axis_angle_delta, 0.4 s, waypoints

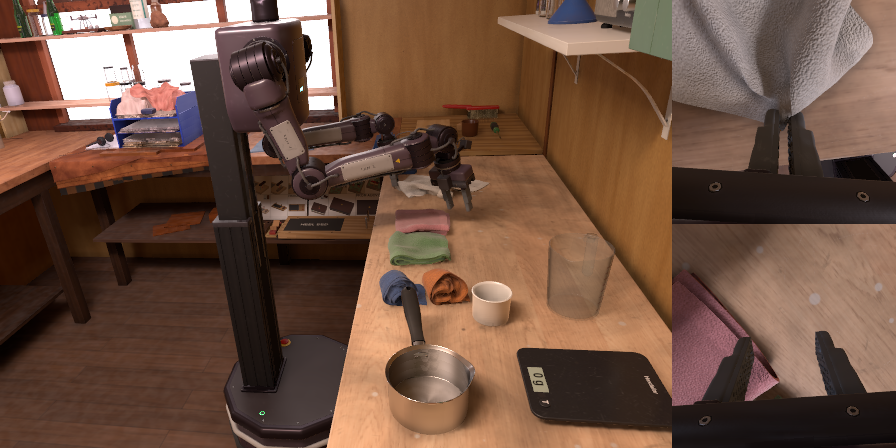R 560 -87 961, 26 12 -96, 78 -61 14, 49. L 380 245 913, 16 -5 -99, -25 -97 0, 7. Base. Camera 404 -1392 1514, -13 90 -42, 99 11 -7

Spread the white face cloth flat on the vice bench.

right position: 0.0 0.0 0.0
left position: -0.2 -0.2 -0.1; rotation: 0.10 0.06 -0.99 0.2; gripper: 0.4
base: 0.0 0.0 0.0
